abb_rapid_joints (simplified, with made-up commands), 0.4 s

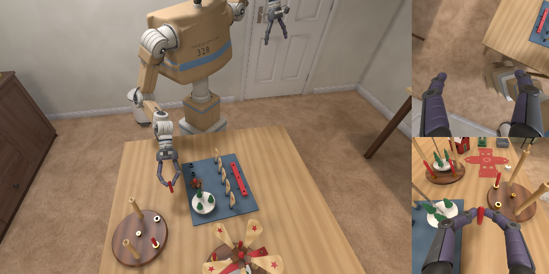R joints -20 15 19 112 12 -48 113, 352 -565 151, 62 -53 -58, -64 -77 0, 8, tips 0 -12 146, 0 13 146. L joints 6 136 26 143 -46 29 -109, 290 301 459, 33 -11 -94, -23 -97 3, 126, tips 0 75 146, 0 -74 147. Torso joints 601. Base. Camera 811 -807 920, -49 50 -71, 74 67 -3
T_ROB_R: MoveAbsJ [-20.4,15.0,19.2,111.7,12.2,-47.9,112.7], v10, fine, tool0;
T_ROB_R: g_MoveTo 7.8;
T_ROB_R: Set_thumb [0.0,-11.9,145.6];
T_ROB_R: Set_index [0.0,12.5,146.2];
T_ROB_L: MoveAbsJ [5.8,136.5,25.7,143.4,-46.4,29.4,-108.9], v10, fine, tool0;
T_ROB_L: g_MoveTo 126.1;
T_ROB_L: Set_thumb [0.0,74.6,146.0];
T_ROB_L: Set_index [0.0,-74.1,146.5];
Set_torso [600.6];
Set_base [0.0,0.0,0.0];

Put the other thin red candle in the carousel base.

T_ROB_R: MoveAbsJ [-8.4,21.0,23.3,95.2,12.4,-48.9,115.5], v300, fine, tool0;
T_ROB_R: g_MoveTo 0.0;
T_ROB_R: Set_thumb [0.0,2.6,138.7];
T_ROB_R: Set_index [0.0,-8.9,135.7];
T_ROB_L: MoveAbsJ [6.0,136.5,25.7,143.4,-46.4,29.6,-108.9], v10, fine, tool0;
